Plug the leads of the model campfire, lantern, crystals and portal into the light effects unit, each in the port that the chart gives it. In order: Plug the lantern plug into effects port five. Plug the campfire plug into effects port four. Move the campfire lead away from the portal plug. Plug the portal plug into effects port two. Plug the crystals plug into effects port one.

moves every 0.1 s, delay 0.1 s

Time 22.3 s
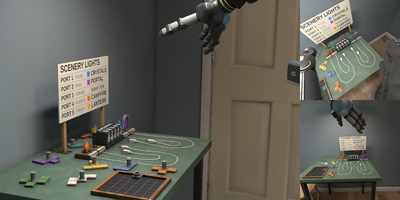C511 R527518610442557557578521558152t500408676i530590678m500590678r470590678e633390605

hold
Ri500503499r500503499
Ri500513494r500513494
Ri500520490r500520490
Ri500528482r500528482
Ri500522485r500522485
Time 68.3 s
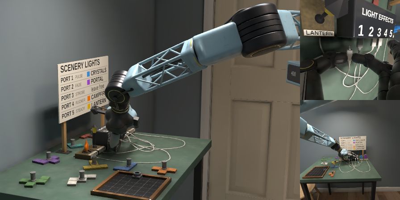C511 R469611624495580560530444577007t500483657i530593676m500513660r470595677e564510530

R491500504
R494500502
R495500501
R495501502t500508496i500501500m500486492
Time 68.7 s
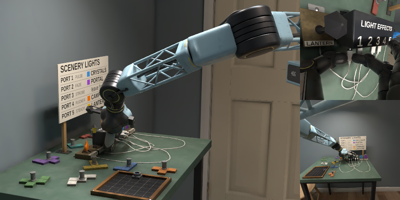C511 R466611625495580560530444577007t500483657i530594676m500513659r470595677e562511531

R494501503t500509495m500484491
R494501503t500511494m500481489
R493501504t500512493m500479487
R492501504t500514492m500476485
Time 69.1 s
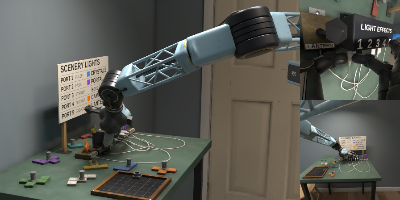C511 R465611625494580560530444577006t500483656i530595676m500513659r470595677e561512533

Rt500515491m500474483
hold
hold
R498500501
R500500500
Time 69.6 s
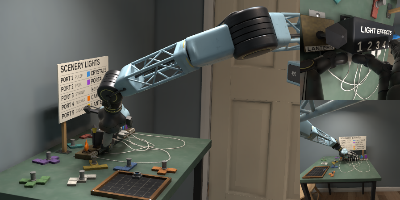C511 R464611626494580560530444577006t500484656i530595676m500514659r470595677e561512533

R501500500
hold
Rt500514492i500499501m500476485
Rt500511494i500496502m500481489r500498500
Rt500507497m500487494r500498501
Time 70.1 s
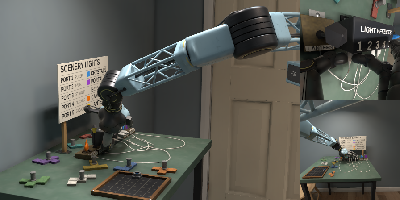C511 R464611625494580560530444577006t500484656i530595676m500513659r470595677e561511532

Rt500502499i500499500m500495498r500499500
R499500501t500499500i500503499m500499500r500502500
Rm500500499
R499500500t500499500i500502499m500500499
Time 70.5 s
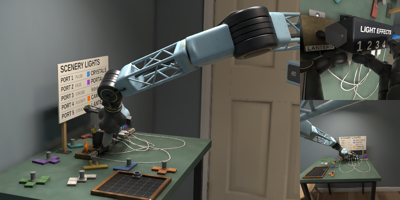C511 R464611625495580560530444577010t500482657i530595676m500515659r470595677e561511533

Rm500500499
R499498499t500497500m500502500
R500490494501499501500t500493500i500510495m500507500r500509495
R504481488501498503500t500487501i500517491m500513500r500514492
R516473486502496507500t500488501i500517490m500513501r500522486
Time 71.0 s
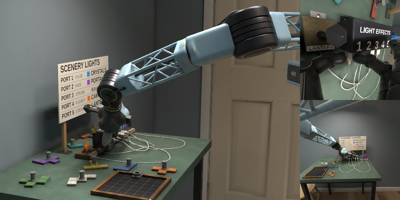C511 R464610625494580560530444577014t500479657i530596676m500517659r470596676e562511532

R528468488502494509500t500488502i500516489m500512501r500519487
R537466489503492511500t500489505i500515489m500511504r500513490
R541466490504491512500t500488510m500511509r500509493
R542467491504492511500t500488513i500507494m500508511
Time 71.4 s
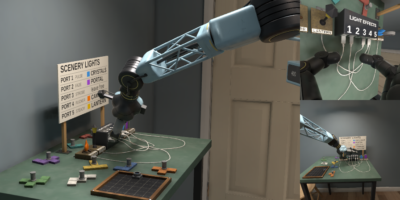C511 R476595619475575561530446579047t500464660i530620661m500534662r470620661e583493515

R539469492503493510500t500492511m500508511r500504497
R531477495503495508500m500505507
R521485497503497506500t500497503
R510492498502498503500t500498501
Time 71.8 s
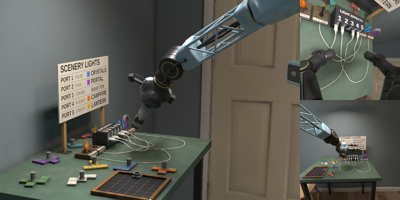C511 R490583616460569560529447580067t500454672i530624657m500544674r470625657e596479511

Rt500501499r500501499
hold
Rt500502499
hold
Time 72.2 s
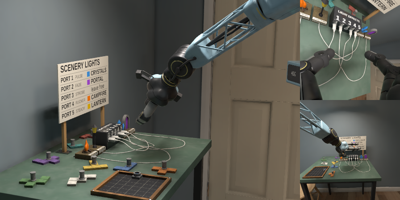C511 R493581615457567560529447580068t500453673i530624657m500545675r470623658e599477510

Rr500502498
hold
hold
hold
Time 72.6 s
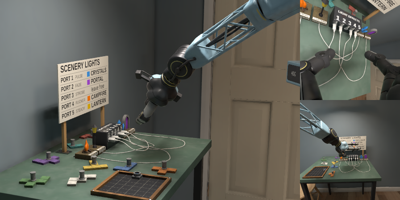C511 R493581615457567561529447580068t500453673i530624657m500545675r470623659e600477510

hold
hold
hold
hold
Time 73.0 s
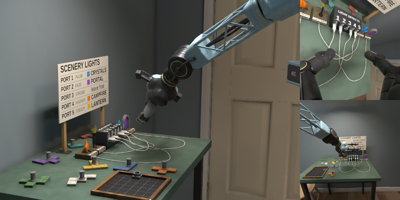C511 R493581615457567561529447580068t500453673i530624657m500545675r470623659e599477510

done
